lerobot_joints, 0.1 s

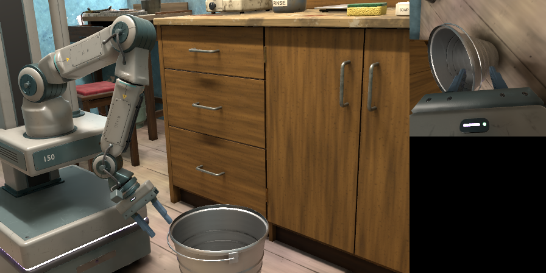R joints -20 64 -17 132 -28 -57 -93, 487 77 274, 53 31 -79, -53 -61 -59, 52. Torso joints 101. Camera 1430 -616 879, -70 65 -29, 69 72 -5
{"j1.pos": -19.7, "j2.pos": 63.9, "j3.pos": -17.4, "j4.pos": 131.7, "j5.pos": -28.5, "j6.pos": -57.2, "j7.pos": -93.3, "grip.pos": 47, "t1.pos": 100.8}

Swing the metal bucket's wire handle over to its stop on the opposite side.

{"j1.pos": -21.0, "j2.pos": 67.2, "j3.pos": -15.8, "j4.pos": 127.1, "j5.pos": -25.8, "j6.pos": -55.5, "j7.pos": -92.7, "grip.pos": 47, "t1.pos": 100.9}
